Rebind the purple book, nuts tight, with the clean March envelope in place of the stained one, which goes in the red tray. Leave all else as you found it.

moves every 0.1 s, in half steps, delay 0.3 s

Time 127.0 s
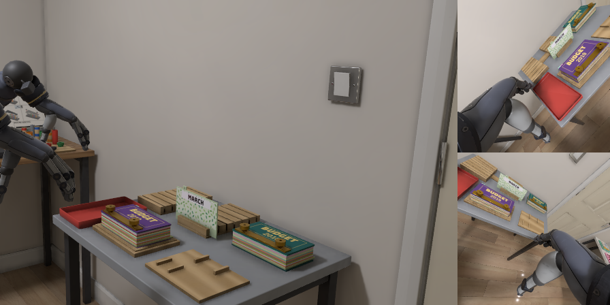C512 R414569458500600500591500542096t515488623i521606624m504606625r487607622l472604602e387558376 L390570569500600500409500458096t515512623i521394624m504394625r487393622l472396602e311557605

hold
R500496500 L500496500
R500486500e500486500 L500486500e500486500
R500472500e500470500 L500472500e500470500
R498458501e500458500 L500458500e500458500
R497450500e501454502 L497450500e502454499
R500446500e501454502 L500446500e502452499
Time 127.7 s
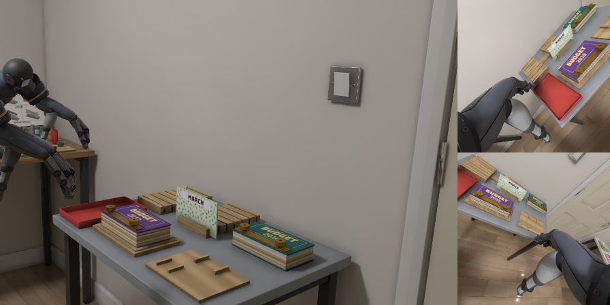C512 R415566458500600500591500542096t515488623i521606624m504606625r487607622l472604602e387555376 L390567569500600500409500458096t515512623i521394624m504394625r487393622l472396602e311554604

R500454500e501456502 L500452500e502456499
R500456500e500458500 L500456500e500458500
R500460500e500460500 L500460500e498460501
R500460500e499460498 L500462500e498460501
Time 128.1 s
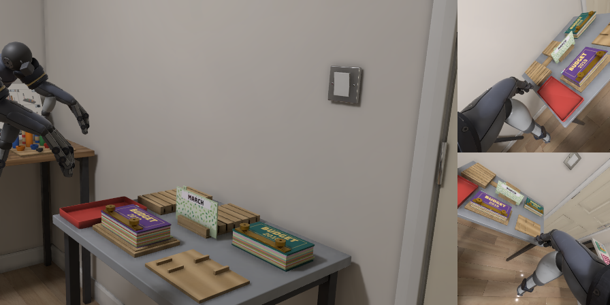C512 R414555458500600500591500542096t515488623i521606624m504606625r487607622l472604602e387545377 L390556569500600500409500458096t515512623i521394624m504394625r487393622l472396602e311544604

R500462500e499460498 L500462500e500462500
R500462500e500462500 L500462500e500462500
R499462498e500462500 L500460500e500462500
R500460500e500462500 L500460500e500460500
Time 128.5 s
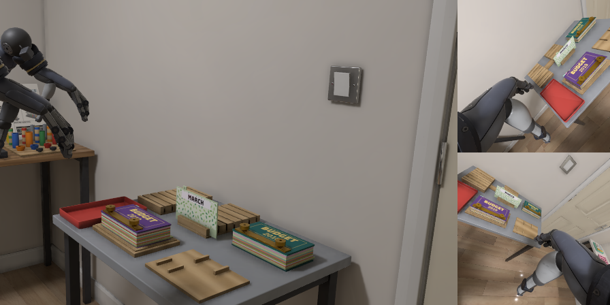C512 R414547458500600500591500542096t515488623i521606624m504606625r487607622l472604602e387538377 L390549569500600500409500458096t515512623i521394624m504394625r487393622l472396602e311537604

R500462500e500462500 L499462498e500462500
R500466500e499464498 L499468498e498464501
R500476500e498468494 L500476500e497470503
R500488500 Le495482504
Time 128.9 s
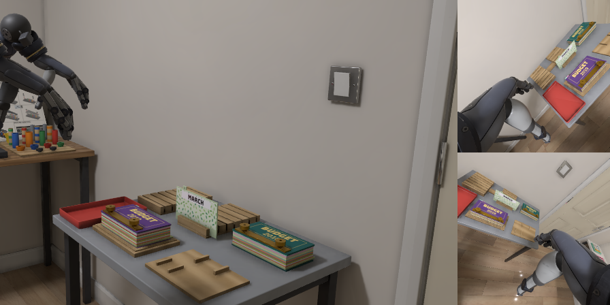C512 R414538458500600500591500542096t515488623i521606624m504606625r487607622l472604602e387528377 L390539569500600500409500458096t515512623i521394624m504394625r487393622l472396602e311527604

hold
hold
hold
hold
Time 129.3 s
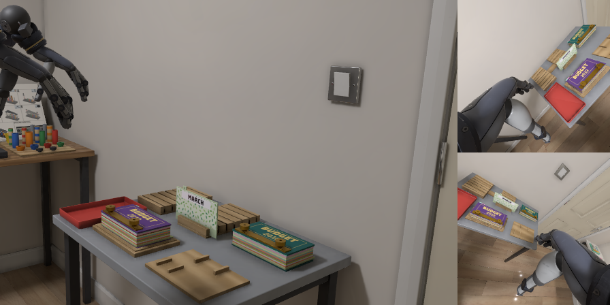C512 R414535458500600500591500542096t515488623i521606624m504606625r487607622l472604602e386523376 L390536569500600500409500458096t515512623i521394624m504394625r487393622l472396602e311523605

hold
B504500493
L500498500 B513500478
R502502499 B522499461
R507504496 B530499447
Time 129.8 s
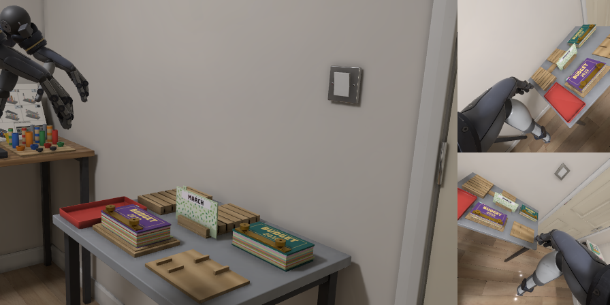C512 R414535458500600500591500542096t515488623i521606624m504606625r487607622l472604602e386523376 L390536569500600500409500458096t515512623i521394624m504394625r487393622l472396602e311523605

L509502495 B536498438
B540498432
B540497430
B539498434
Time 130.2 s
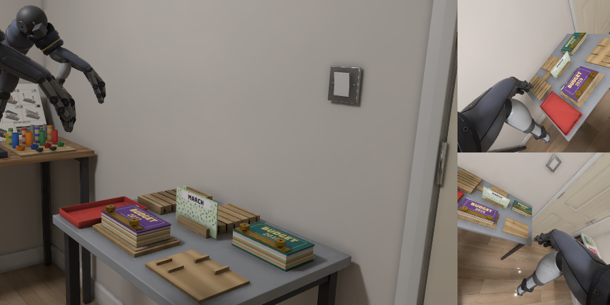C512 R420535448500600500595500532096t515488623i521606624m504606625r487607622l472604602e384523369 L407536562500600500406500467096t515512623i521394624m504394625r487393622l472396602e332523604

B535498442
B528499453
B519499465
B510499482
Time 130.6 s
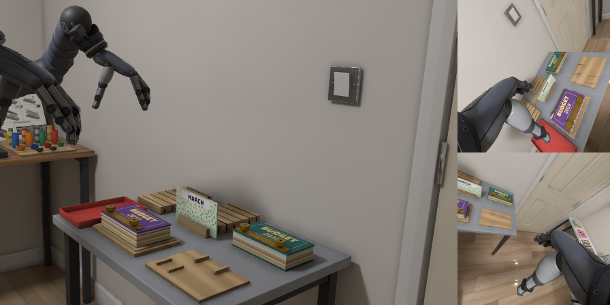C512 R429535425500600500599500511096t515488623i521606624m504606625r487607622l472604602e375523355 L442536537500600500401500489096t515512623i521394624m504394625r487393622l472396602e382523595

R494496502 L493496504 B504500499
R497498505 L495498507 B503500516
B506500531
R504500505 L502502506 B509500545
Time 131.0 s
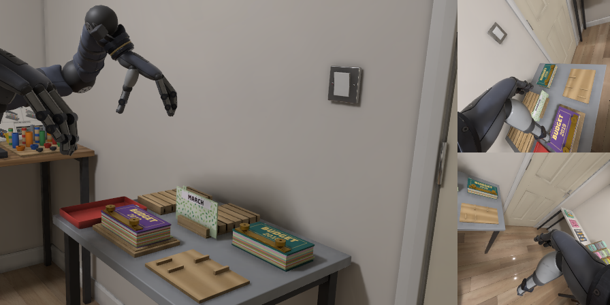C512 R431535415500600500600500502096t515488623i521606624m504606625r487607622l472604602e372523351 L454536526499600500400499498096t515512623i521394624m504394625r487393622l472396602e396523590

R505500503 B511500557
R503500503 B513500566
L497500503 B515501572
L497500503 B515501574
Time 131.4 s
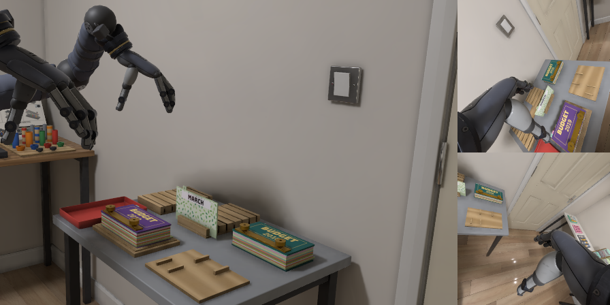C512 R438535424500600500600500510096t515488623i521606624m504606625r487607622l472604602e385523356 L452536537500600500400500490096t515512623i521394624m504394625r487393622l472396602e388523597

B515501573
B514501568
B513500562
L499498498 B510500551
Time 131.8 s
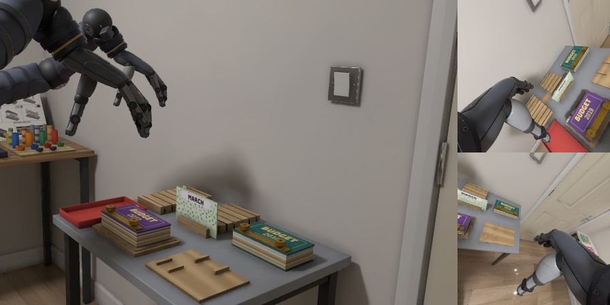C512 R453535451500600500595500530096t515488623i521606624m504606625r487607622l472604602e415523373 L443536565500600500405500470096t515512623i521394624m504394625r487393622l472396602e369523610

B508500538
L500498497 B505500524
R499498496 L502498496
hold
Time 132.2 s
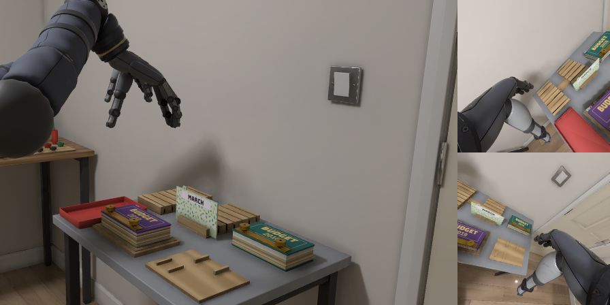C512 R462535480500600500588500548096t515488623i521606624m504606625r487607622l472604602e441523397 L430536589500600500413500451096t515512623i521394624m504394625r487393622l472396602e346523618

L501498494
R499500498
hold
hold
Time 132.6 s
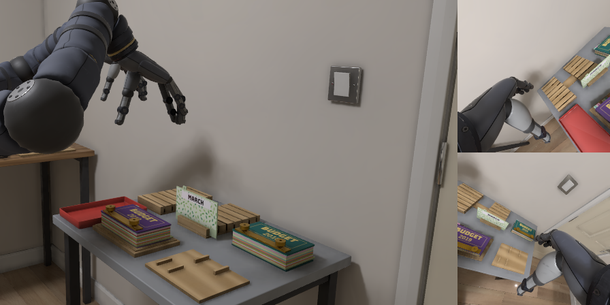C512 R463535483500600500586500551096t515488623i521606624m504606625r487607622l472604602e443523399 L427536592500600500414500449096t515512623i521394624m504394625r487393622l472396602e345523618

hold
hold
hold
Li499500500m500508500r500502501
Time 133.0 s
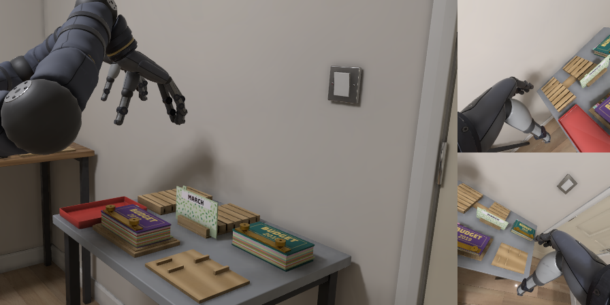C512 R463535483500600500586500551096t515488623i521606624m504606625r487607622l472604602e443523398 L428536591500600500414500449096t515512623i521394624m504394625r487393622l472396602e345523618

Li497500500m500530494r500525500l501510505
Li495500500m501553474r501555484l504540505
Li495500500m502551453r502559458l507562483
Lm502529458r502537446l506551456
Lm501509476r501512463l503523457
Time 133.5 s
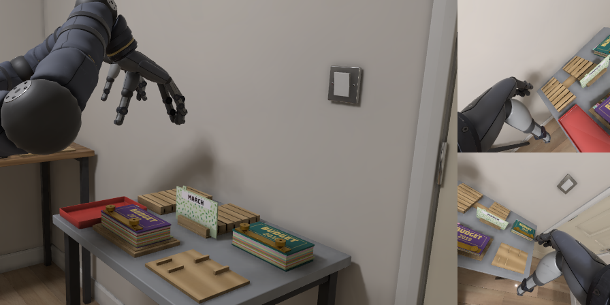C512 R463535483500600500586500551096t515488623i521606624m504606625r487607622l472604602e443523398 L428536591500600500414500449092t515512623i519394624m504415622r488410623l473402606e345523618

Lm500501492r501501485l500502474
Lr500500496l500500494
Lm500500499r500500498l501500498
Ri499500500m500491500r500498500 Lr500500499l501500498
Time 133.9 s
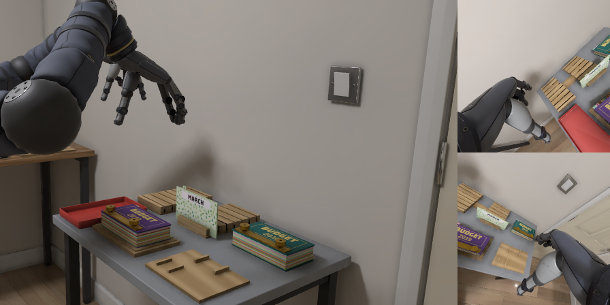C512 R463535483500600500586500551096t515488623i521606624m504606625r487607622l472604602e443523398 L428536591500600500414500449072t515512623i515395624m506456575r490460568l479461564e345523618

Ri497500500m500470494r500475500l501490505
Ri495500500m501447474r501445484l504460505
Ri495500500m502450454r502441458l507438483
Rm502471458r502463446l506449456
Rr501488463l503477457
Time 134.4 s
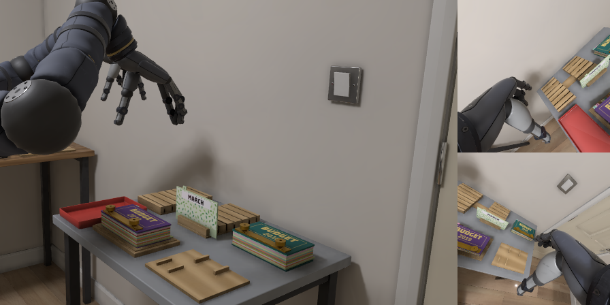C512 R463535483500600500586500551092t515488623i519606624m504584622r487590622l472598606e443523398 L428536591500600500414500449072t515512623i515395624m506456574r490460566l479461560e345523618

Rm500499492r501499485l500498474
Rr500501497l500500494
Rm500500499r500500498l501500498
Rr500500499l501500498
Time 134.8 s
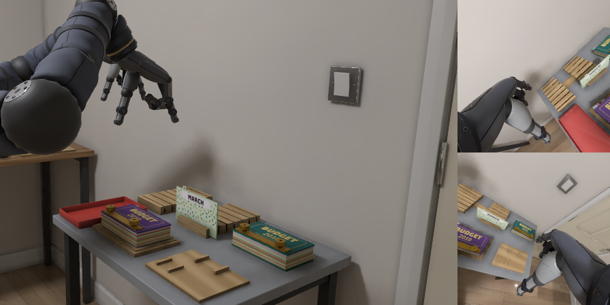C512 R463535483500600500586500551072t515488623i515605624m506544576r490540568l479538566e443523398 L428536591500600500414500449072t515512623i515395624m506456574r490460566l479461560e345523618

hold
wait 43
R492520522496494493500t500505502i500489502
R483542545493486485500t500512502i500483502 L502504496500502500500t500496501i500510502
R475560564491482479500t500511501i500484501 L509524480500516500500t500488502i500517502
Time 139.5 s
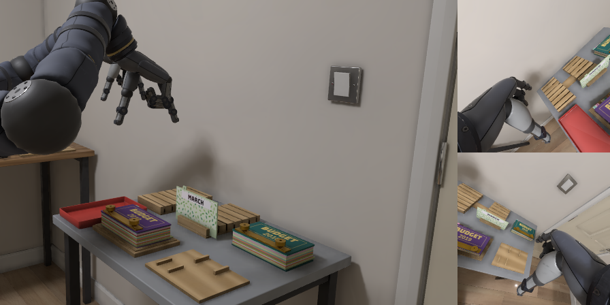C512 R463535483500600500586500551072t515488623i515605624m506544575r490540566l479539560e443523398 L428536591500600500414500449072t515512623i515395624m506456574r490460566l479461560e345523618

R471568575490478475500t500512500i500489500 L518548459500532500500i500516501
R468572578488476473500t500510500i500489500 L524568441500546500500t500488500i500511500
R470572577488476473500t500511500i500489500e532500577 L528578430500554500500t500491500i500511500
R467572576487476472500t500511500i500489500 L530584426500556500500t500491499i500512500
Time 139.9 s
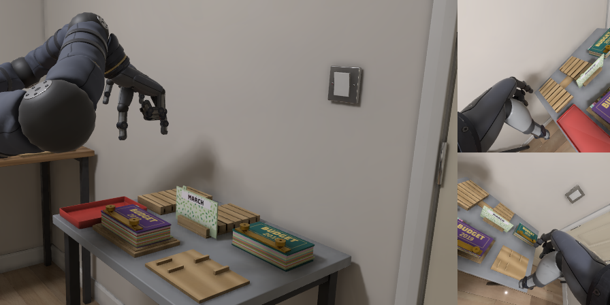C512 R459546495515599494579492561050t515501625i515587626m506544575r490540566l479539560e448524407 L430541586500600500409500460054t515502625i515410626m506456574r490460566l479461560e346526618

R464574576486474470500t500510500i500495500 L530584426499556498500t500489500i500511500
R459574573485470466500t500509500i500495500 L530582426499556498500t500490500i500505500
R454574569481464461500t500502500i500493499 L530582426499556498500t500489500i500506500
R447572567480460457500t501523495i503473492m500500497r500500498l500500498e510514619 L531584425500556500500t500491500e536544481
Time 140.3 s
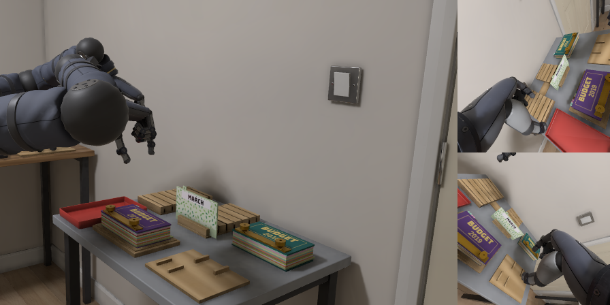C512 R453560510534594489566485574032t515513625i515575626m506544575r490540566l479539560e454524420 L435556573499600501400500494038t515492624i515422626m506456574r490460566l479461560e350533618

R441574564479456453500t500504500i499500500m500499500r500501500l500500499e501514624 L531584425498556501500t500496499i500508498
R439572561478454448500i499508501m500500501r500500501e491518627 L530582426497556500500t502476493i504527491m500500498r500500498l500500498
R437574559475452445500r500500501l500500501e479520632 L528582427499556498500t500497499i500504499m501500500r500500499l500500499
R439572558475452445500i500505501 L526580431500552497500t502480495i502516495m500500498r500500498l500499498
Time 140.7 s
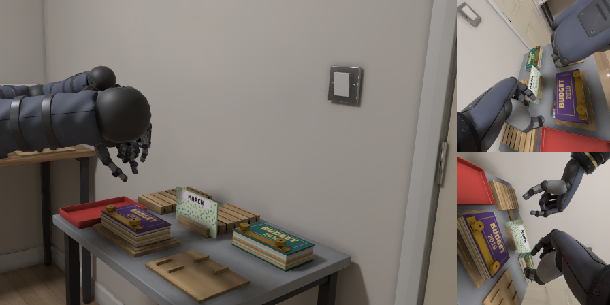C512 R444575525562578490538481591008t515528623i517558622m506544573r490540565l479539559e458528444 L442574557500600501406499535022t515480625i515429626m506456574r490460566l479461560e357544615

R444570551476454449500e471546597 L526576440499544498500t499510503i497484504m500500501r500500501l500500501
R460562536484466464500e481566555 L515570462500528500500i498487503
R478550521492480481500e492562519 L507558484500512500500e508518488
R491526508496492493500e498534504 L502538496e495518497
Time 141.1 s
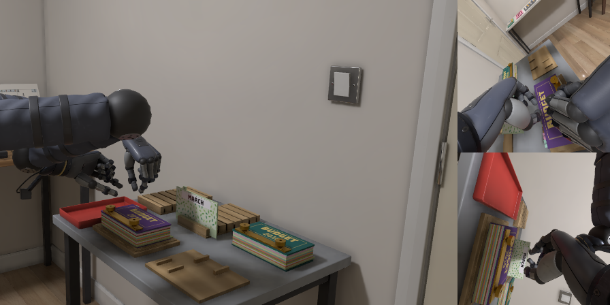C512 R432590538589546506498492600021t515522625i515572625m506544575r490540566l479539560e454532472 L448592542500600500428500569000t516464621i517446621m506456573r490460564l479461558e367554607

L498522501
R500500500 L498514501
L500512500t500502500i500497500
L500512500t500502500
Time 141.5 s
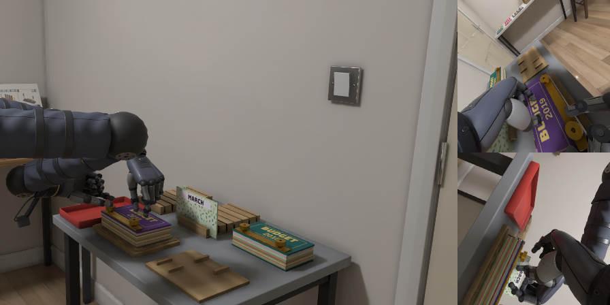C512 R427598542593534515484500599021t515522625i515572626m506544575r490540566l479539560e451544480 L449603538500600500434500575019t515477624i515430625m506456574r490460566l479461560e371561603

L500514500t500502500i500496500
Lt500502501
Lt500502501i500496501
hold
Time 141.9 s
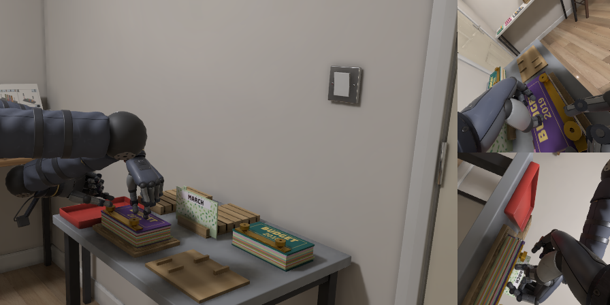C512 R427598542593534515484500599021t515522625i515572626m506544575r490540566l479539560e451544480 L450603538500600500434500575020t515478624i515429625m506456574r490460566l479461560e370561603

Lt500503501
L498514501500502500500i499497501
hold
R504500502
Li499497500
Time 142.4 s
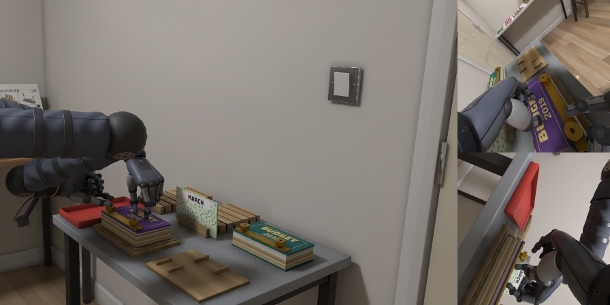C512 R427598542593534515484500599021t515522625i515572626m506544575r490540566l479539560e451544480 L450603538500600500434500575021t515478624i515427625m506456574r490460566l479461560e371561603

Lt499504500
hold
hold
Li500498500
R501512502e499516498
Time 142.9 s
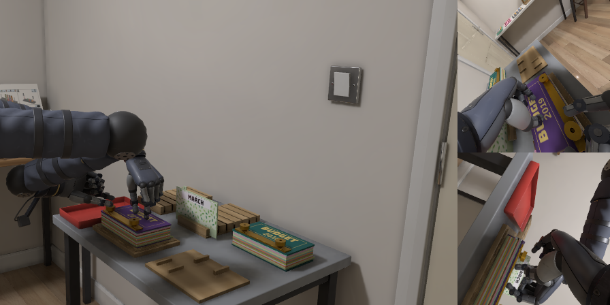C512 R428598542593534515484500599021t515522625i515572626m506544575r490540566l479539560e451543480 L450603538501600500435500576022t515479624i515427625m506456574r490460566l479461560e371561603

R501528502e499538493
R501530502t500507500i500494500e501542489
R501516502e499526493
Rt500507500i500494500
Rt500506500i500494500
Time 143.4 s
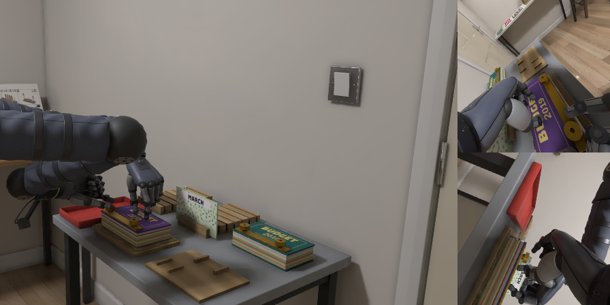C512 R428600542593534515485500599021t515522625i515572626m506544575r490540566l479539560e451547479 L450603538501600500435500576022t515479624i515427625m506456574r490460566l479461560e371561603

Rt500501500i500494500 Lt499504501
Rt500500499i500494500
Rt503526491i504477491m500500498r500500499l500501499
Rt506547475i509458475m500500497r500500497l501500497
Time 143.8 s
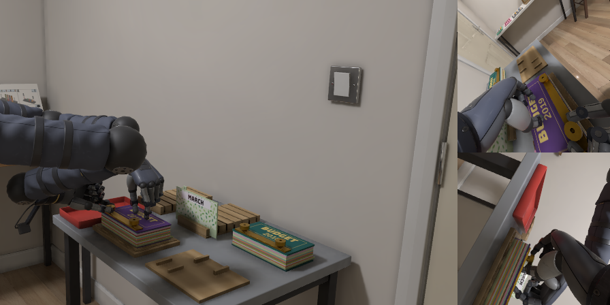C512 R428602542593534515485500599011t515528625i515564626m506544575r490540566l479539560e451550478 L450603538501600500435500576022t515479624i515427625m506456574r490460566l479461560e371561603

Rt510559458i513449457m500500497l501500497 Li500499501
Rm500500497r500500497l501501497
R500500500500496500500i513449457m500500497r500500497l501501497
R500500503500490500500t510553462i514445458m500500497r500500497e504504483 Li500498500
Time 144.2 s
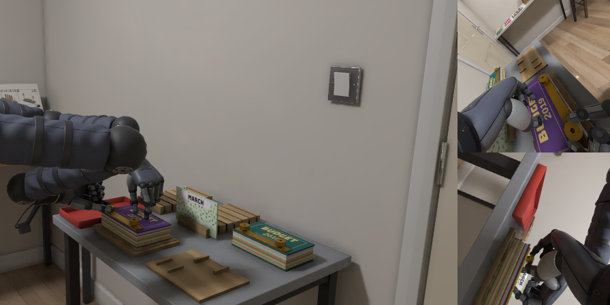C512 R428602543593534515484500599008t515530624i516561625m506544572r490540564l479539558e451550478 L450603538500600500435500576022t515479624i515426625m506456574r490460566l479461560e371561603

R497500503500486500500i514444458m500500497r500500497l500500498e513508469
R497500503500480500500
R497500503500476500500t509550464i514443457m500500497r500501497l500500498 Lt500503500
R498498504500476500500 Lt500502500
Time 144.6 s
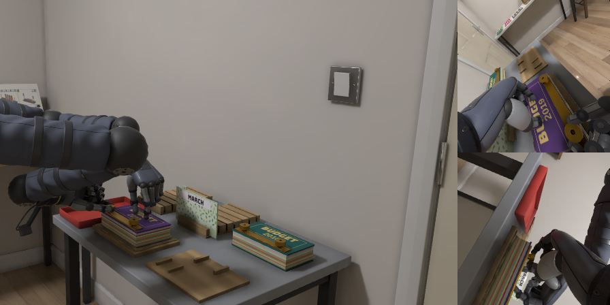C512 R428603541592534520479500598005t515536623i515567624m506544568r490540560l479540554e453551474 L450603538501600500435500576023t515480625i515427626m506456574r490460566l479461560e371561603

R497500505501474502500t509548465i515441456m500500497r500501498l500501498e512486459
R497500505501474502500e515496446 L497514505
R497500505500472500500m500501498r499501499e514500439
R498500507500470500500e512504430 Lt500501500
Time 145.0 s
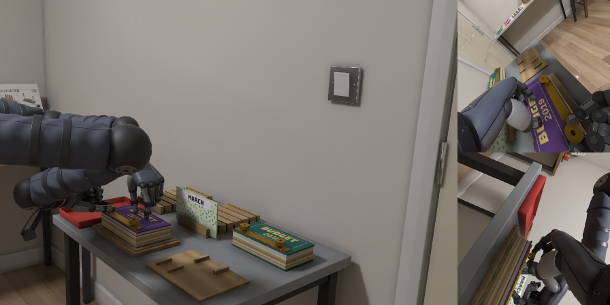C512 R429603541588534534463500593004t515537622i515568624m506544565r490541558l479540552e456547465 L450603538501600500435500576024t515481624i515427625m506456574r490460566l479461560e371561603

R498500507501468502500t508547466m500501499r500501499l500501499e509504426
R498500507501468502500e505502428 Li500498500
R498500507500470500500e503498438 Lt501500501
R497500505500474500500
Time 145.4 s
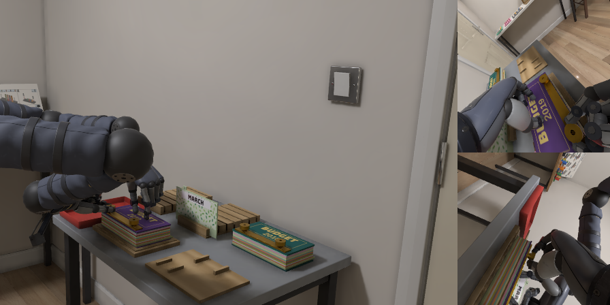C512 R429602541580534550447500585004t516538622i515568624m506545563r490542557l478541551e458548451 L450603538501600500435500576024t515481624i515427625m506456574r490460566l479461560e371561603

R495500507501480502500 Lt501493499i501507499l500500499
Lt502483496i502518496m500500497r500500497l501500498
R494500508 Lt502476493i503524493l501500497
Lt501481496i501512497m500500497r500500497
